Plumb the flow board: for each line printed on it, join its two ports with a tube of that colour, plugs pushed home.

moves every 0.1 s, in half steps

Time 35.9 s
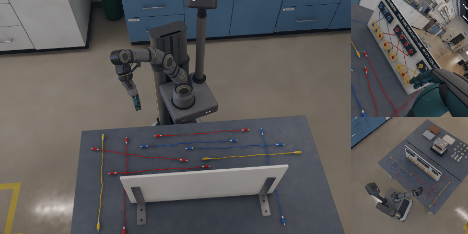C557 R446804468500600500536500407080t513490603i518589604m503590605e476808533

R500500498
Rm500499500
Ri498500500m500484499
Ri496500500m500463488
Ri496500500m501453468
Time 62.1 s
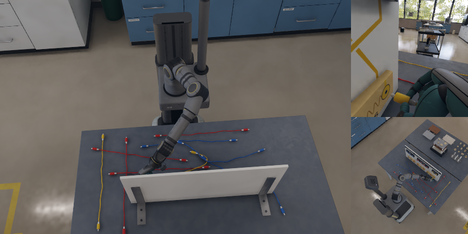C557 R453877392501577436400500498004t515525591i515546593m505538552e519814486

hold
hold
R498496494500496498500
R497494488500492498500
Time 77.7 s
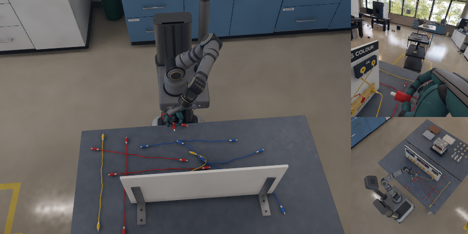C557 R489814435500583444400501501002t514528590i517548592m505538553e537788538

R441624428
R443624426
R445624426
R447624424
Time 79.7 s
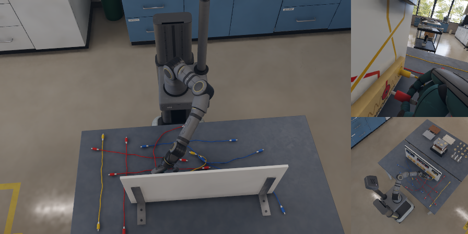C557 R468876393500583444400501501003t515527591i516548592m505538553e525816489

hold
R502498496506494502500
R502498492510488502500
R501498488510488502500
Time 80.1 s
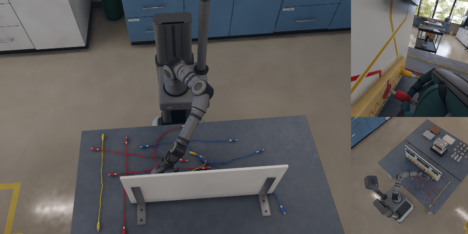C557 R468876392501584446400500498003t515527590i515548592m505538553e524815489

R499498488
R499498488502498500500
R502500490498502498500
R502500492498504498500
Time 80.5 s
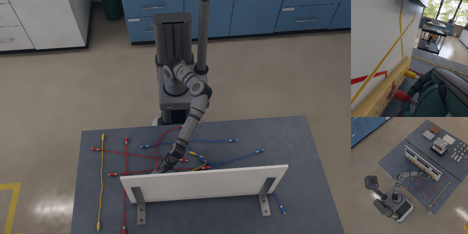C557 R469876391502585448400500495003t515527590i515548592m505538553e523815488

hold
Rt501509496i502492496
Rt501510495i502490494
Rt501512495i502489494
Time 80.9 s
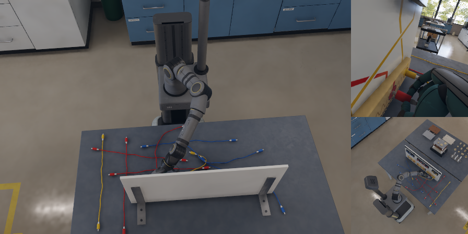C557 R469876390502585448400501497003t515528590i516548592m505538553e523816488

Rt502513494i502488493
Rt503517491i504484490
R502500494496504500500t505525482i506477481
R504500490492508500500t505528479i507475477
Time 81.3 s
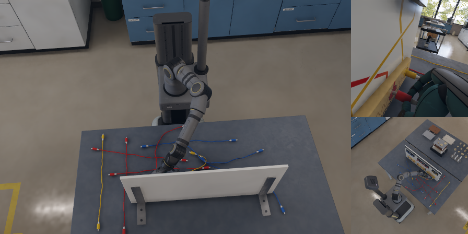C557 R469876390502585447400501497002t514528590i515548591m505538553e523816488

R503498488490512500500t505528478i507474476
R505498486488514501500
R505498484488516501500
R507498484488514501500
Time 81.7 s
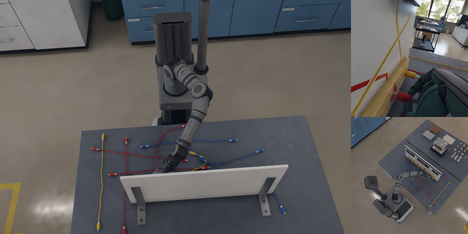C557 R469876389498582443400500505001t512530589i515549591m505538553e524820488

R507498484492510500500
Rt508527478i507472476
hold
hold
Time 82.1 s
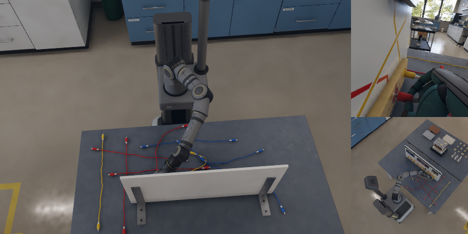C557 R469876389495580440400501510000t511531589i515549591m505538553e525822487

hold
R503498486498502500500
R505498484496506500500
R505498482496508500500
R507498480496510500500
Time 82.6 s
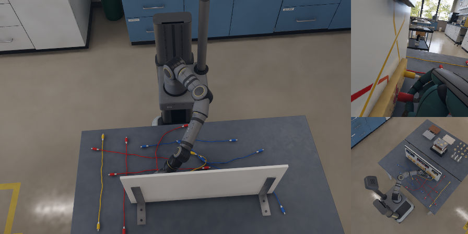C557 R469876388493579440401501513000t510531589i515549591m505538553e525823487

R507498478
R509498476
hold
hold
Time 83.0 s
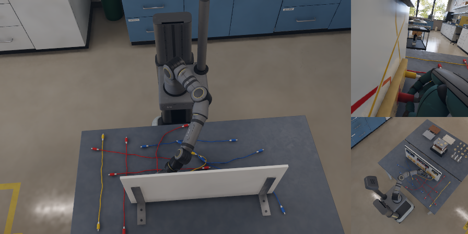C557 R469876387491579439401501517000t509531589i515549591m505538553e524825486

hold
hold
R502498496500484500500
R496500506500470500500t510526480i507472476
R494500508500470502500t508520488i505479484m500500502
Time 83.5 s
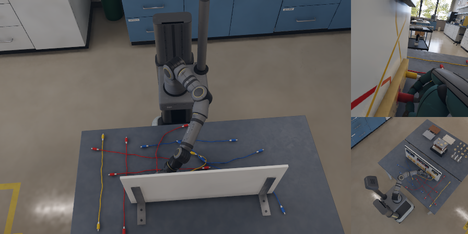C557 R469876387494579439401501511000t510531589i515549591m505538553e524823487

Rt505504498i501495496m500500505
Rt504491501i499508500m500498507
Rt503489502i499511500m500499507
Rt502489502i498510500m500499506
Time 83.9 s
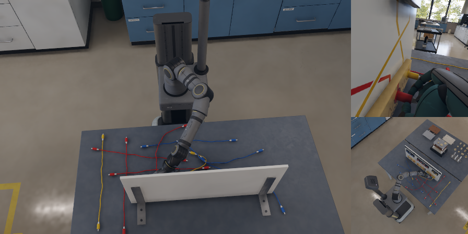C557 R469876388499579438400500502008t514524590i515555591m505536559e525820488

R498500502t500494500i499505500
Rt500499499i500501500m500501505
R498500502i500499500m499501505
R497488512m499502504
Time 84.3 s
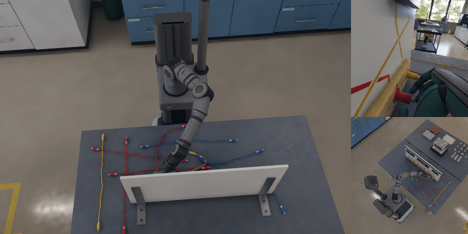C557 R469876388499579439400500502016t514519590i514560591m505536563e525820488

R497474524
R496450542m500501502
R494436556m500500499
R496446548
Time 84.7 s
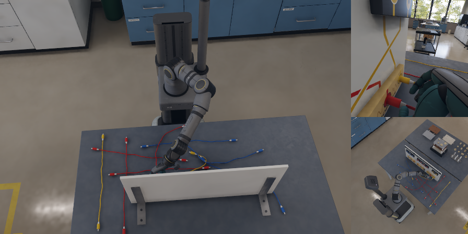C557 R469870394499579438400500502016t514520590i514559591m505537565e528813492

Rm500500498
Rm500500498
hold
hold
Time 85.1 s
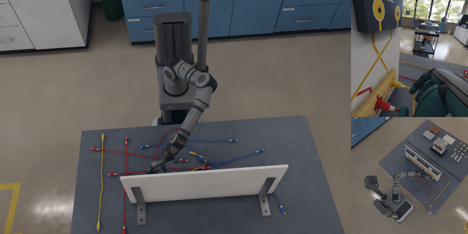C557 R468866398499579439400500502016t514520590i514559591m505537563e529809495

hold
R497492520
R496486542
R493478570
R492472590
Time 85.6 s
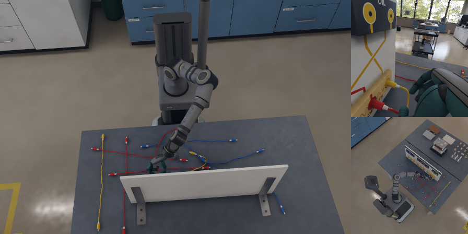C557 R468865403499579438400500502016t514520590i514559591m505537562e531806499

R490470602
R491468608
R490472602
R492476590
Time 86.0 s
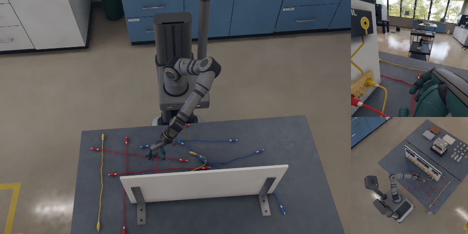C557 R467860419499579438400500502016t514520590i514559591m505537562e534796511

R495484562
hold
hold
hold
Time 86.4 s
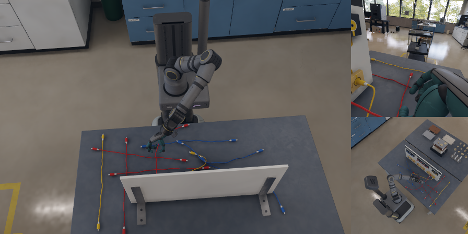C557 R466858427499579438400500502016t514520590i514559591m505537562e535793517

hold
B500499500
B500492500
B501479501
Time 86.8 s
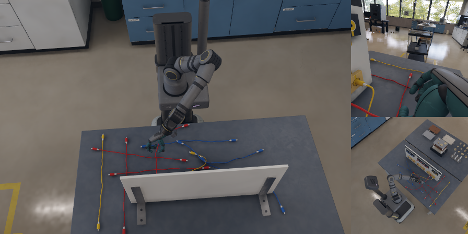C557 R465857427498579439400500502016t514520590i514559591m505537562e534793517

R492500498500500498500 B502464502
B502452503
B503444503
R500500500 B503441503
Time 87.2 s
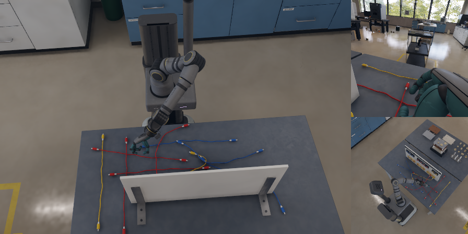C557 R444857424500579438400501501016t514520590i514559591m505537562e515792515

B503442503
B502447503
B502456502
B501470501
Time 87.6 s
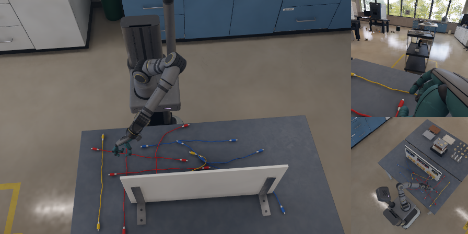C557 R424858422500579438400501501016t514520590i514559591m505537562e493792513

B501485501
hold
hold
hold
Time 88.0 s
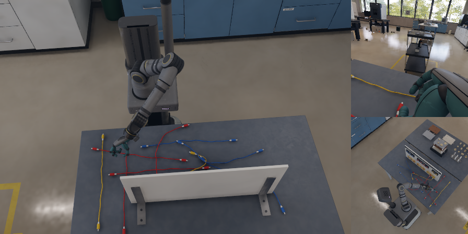C557 R423858422500579438400501500016t514520590i514559591m505537562e489792513

hold
R504496500508494500500
R514492501516486501500
R532490503526474503500t500501500i500499500
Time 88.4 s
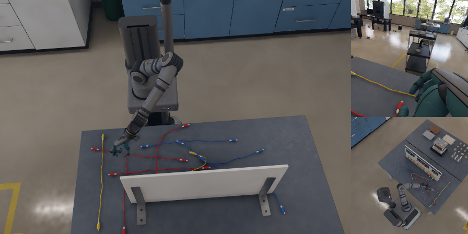C557 R424857422502582442400500496016t514520590i514559591m505537562e488791513

R548490508536466504500t500501500
R573494511542458506500t500503499i500497499m500500499
R597498516546454508500t500499500i500500501m501500500
R617504519549452512500t500500501i500500501
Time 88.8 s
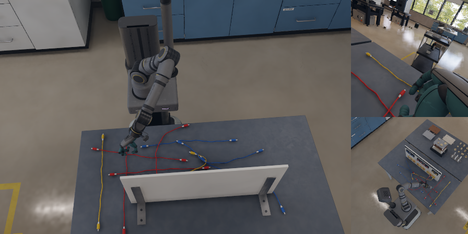C557 R436857425510593464403500475014t514521590i514558592m505537562e485786517

R631508522549452516500t500500501
R637512524545454518500
R641516526543456520500m499500500
R641520526539458520500
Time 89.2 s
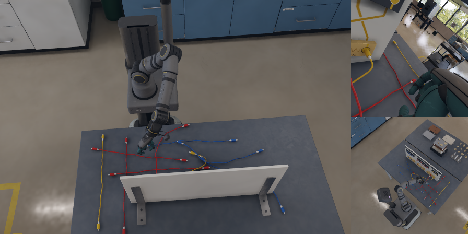C557 R458859429505599490413500451014t514521591i514558592m505537562e487786522

R643522526537458522500
R643526528535458525500
R643530528533458527500
R641536528531458529500
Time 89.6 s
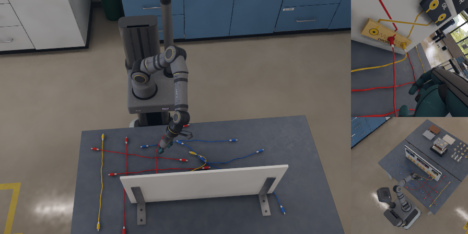C557 R481863434491599508426499432014t514521591i514558592m505537562e492791524

R641540528531458531500
R639546528531456535500
R633552526530454537500
R621556525528456539500
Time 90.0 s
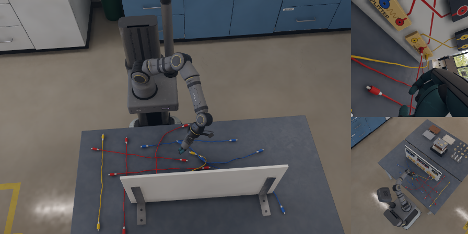C557 R502870439469593520445499416014t514521591i514558592m505537562e499800522

R605562522522460535500
R579566517515472525500
R557568514
R530550507
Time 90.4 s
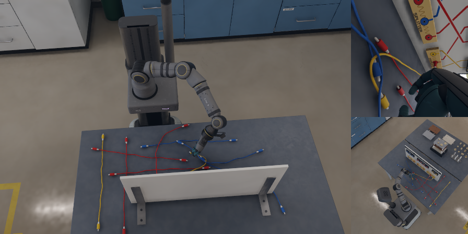C557 R514880442453586521458500409014t514521591i514558592m505537562e504812519

R514530503
R504510500500498500500
R500502500
hold
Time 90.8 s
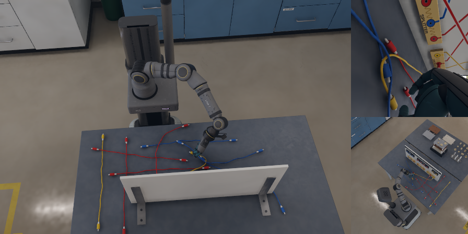C557 R516883442453585521459500409014t514521591i514558592m505537562e505815519

hold
R480508503500498498500
R460518508500496498500
R444526510
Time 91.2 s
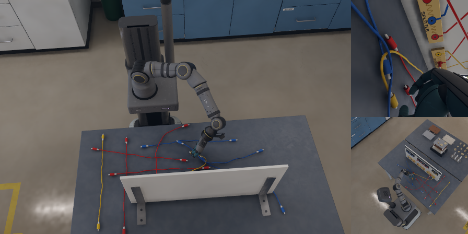C557 R513884443453586520460500408014t514521591i514558592m505537562e505814520

R440530511500496500500
R456532508500496500500
R472536503
R488532501
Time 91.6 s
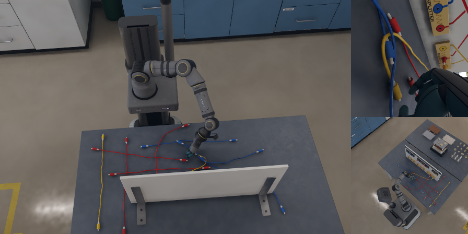C557 R506890444453586519462500408014t514521591i514558592m505537562e505812523

R496526500t500497499i500502499
R504518502t499495499i499505499
R510510504t499495500
R518504501
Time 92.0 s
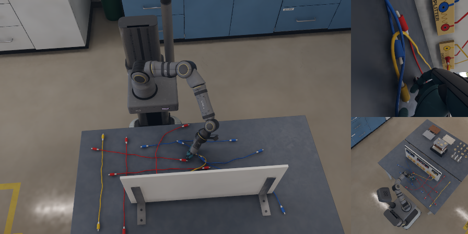C557 R507893444452586519462500407020t513517590i514562591m505537562e505814522

R524500499
R528500495
R528498491
R522498489
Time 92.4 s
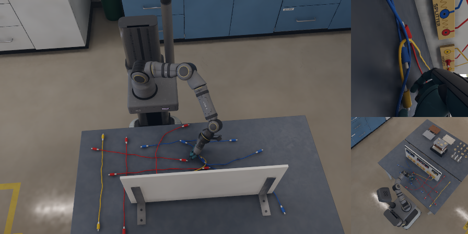C557 R511893443452586519462500408021t513516591i514563591m505537562e506816521

R514500489
R506500492
hold
Rt501500500
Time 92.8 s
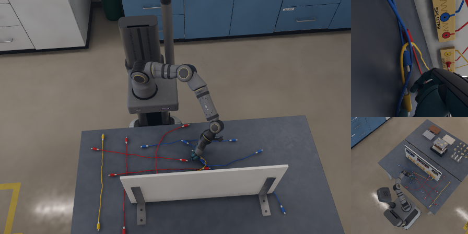C557 R513893442452586519462500408021t513516591i514563591m505537562e506818519

Rt501503500i500497500
Rt501505500i500495500
Ri501495500
Rt500503499i500497499
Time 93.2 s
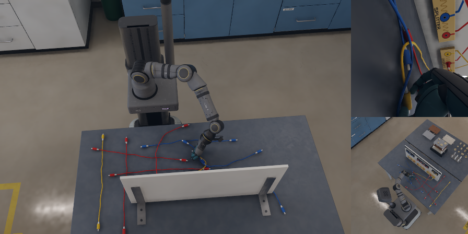C557 R513893442452586519462500407015t514520591i514559591m505537562e506818519

Rt500499500i500499500
Rt500499500i500498500
Rt501505499i501492498m500500498
Rt501500500i500499500m501500500
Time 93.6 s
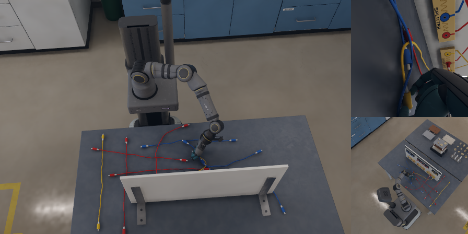C557 R513893442452586519462500407011t514521590i515554590m505537561e506818519

Rt501506499i501496499m500500499
Rt501500501i500500502m500500501
Rt501503501i500496501m500500501
Rt501503501i500496501
